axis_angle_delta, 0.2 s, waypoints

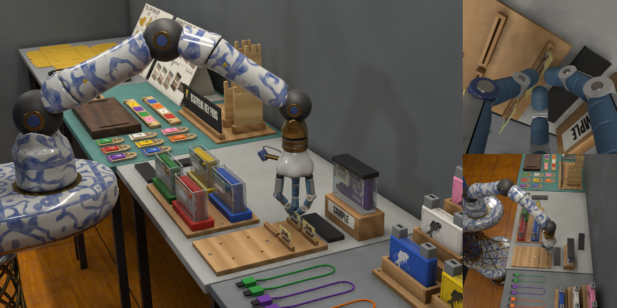R 589 -245 62, -1 1 -100, 100 0 -1, 9, tips 0 -10 147, 12 7 147, -12 7 147. Base. Camera -115 -1612 780, 35 87 -35, 92 -39 -4

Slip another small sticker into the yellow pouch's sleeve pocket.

position: -0.1 -0.1 -0.1; rotation: -0.57 -0.80 0.16 0.1; gripper: 0.0; thumb: 0.0 0.6 0.0; index: -0.5 -0.3 0.0; middle: 0.4 -0.2 0.0
base: 0.0 0.0 0.0
